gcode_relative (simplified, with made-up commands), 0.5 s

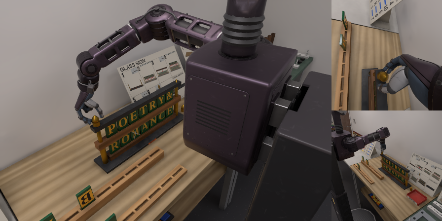R 512 33 241, -31 -27 -91, 68 60 -41, 37, tips 12 15 104, 19 64 106, 5 64 105, -8 33 56, -18 33 50. Base. Camera -86 394 729, 50 -65 -58, -80 -60 -1

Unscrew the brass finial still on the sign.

G91 G1 X0.7 Y-1.6 Z-0.4 A-0.1 B0.0 C-57.7 S36.7
